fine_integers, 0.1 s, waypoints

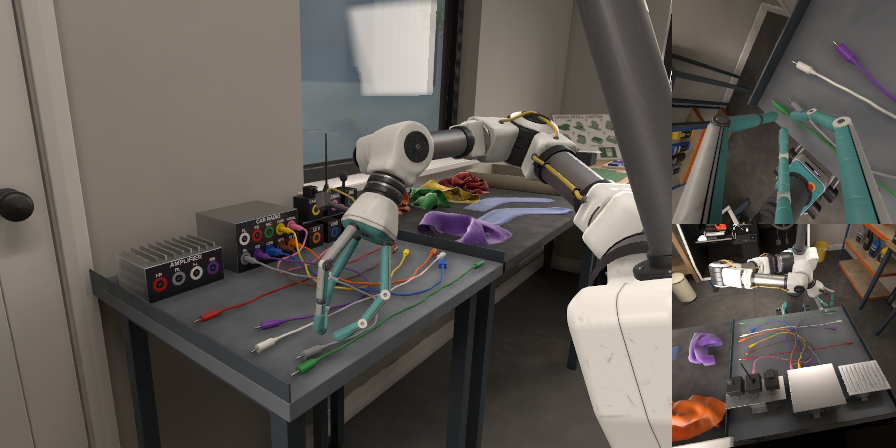R 484 94 49, 0 59 -81, 0 -81 -59, 22, tips 0 -17 199, 15 9 200, -15 8 200. Base. Camera 88 522 357, 64 -72 -26, -75 -66 0
48359,9420,4897,-25138,41,-39,2150,0,-1726,19938,1458,876,19995,-1515,810,19954,0,0,0

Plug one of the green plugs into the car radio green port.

48572,12932,3402,-24958,-3244,1062,2087,0,-1706,19933,1463,888,19991,-1476,862,19969,1,24,0
